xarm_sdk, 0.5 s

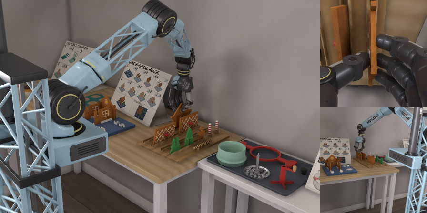R 830 241 127, 0 6 -100, -12 99 6, 2, tips 0 -15 175, 30 10 178, 0 10 178, -30 10 178. Camera -540 -1314 908, 58 73 -35, 79 -62 1
arm.set_servo_cartesian([830.0, 241.1, 126.7, 176.7, 0.3, -172.9])
arm.set_gripper_position(10)
arm.move_thumb(0.0, -15.0, 175.3)
arm.move_index(30.3, 10.1, 177.9)
arm.move_middle(0.0, 10.1, 177.9)
arm.move_ring(-30.3, 10.5, 177.6)

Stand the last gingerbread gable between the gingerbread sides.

arm.set_servo_cartesian([822.1, 249.9, 233.5, 176.7, 0.5, -170.9])
arm.set_gripper_position(0)
arm.move_thumb(0.0, 7.7, 163.8)
arm.move_index(30.3, -2.0, 172.5)
arm.move_middle(0.0, -2.1, 172.7)
arm.move_ring(-30.3, -1.5, 172.7)
